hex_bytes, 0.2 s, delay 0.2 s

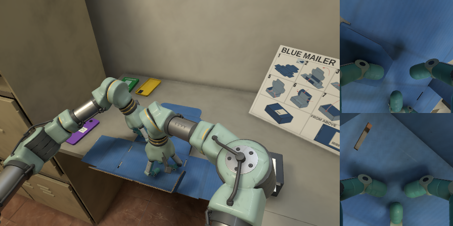R -56 618 437, 0 100 1, -98 0 21, 26, tips 0 -22 128, 18 10 127, -18 10 128. L -87 585 564, 47 88 -3, 68 -34 65, 39, tips 0 28 133, 23 -14 133, -24 -14 133. Base. Camera 615, -3 64 77, 100 5 0

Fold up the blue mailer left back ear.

800800800800800800BAA80080080080080080080080080089177C73987D90B829D00800800800800800800811809801800800800
